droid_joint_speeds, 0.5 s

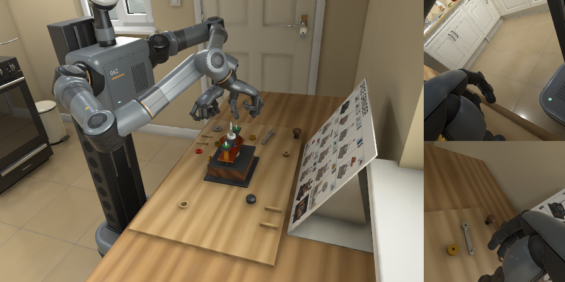R joints 68 38 -49 106 63 -76 27, 584 45 151, 1 0 -100, 69 72 0, 38, tips 17 19 124, 26 74 125, 6 74 125, -13 40 66. L joints 64 85 -62 136 122 -59 -54, 379 119 51, 0 1 -100, 33 94 1, 30, tips 17 -15 108, 27 -78 109, 6 -44 74, -13 -40 66. Torso joints 584. Base. Camera 1003 -778 610, -48 71 -52, 85 53 -7

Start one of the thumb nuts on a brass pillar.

[-0.03, -0.30, -0.25, -0.29, 0.01, 0.29, -0.41, 0.60, 0.000, 0.000, 0.000, 0.000, 0.000, 0.000, 0.000, 0.000, 0.000, 0.000, 0.000, 0.000, 0.00, -0.01, 0.00, 0.00, -0.01, 0.00, 0.01, 0.69, 0.000, 0.000, 0.000, 0.000, 0.000, 0.000, 0.000, 0.000, 0.000, 0.000, 0.000, 0.000, 0.001, 0.000, 0.000, 0.000]
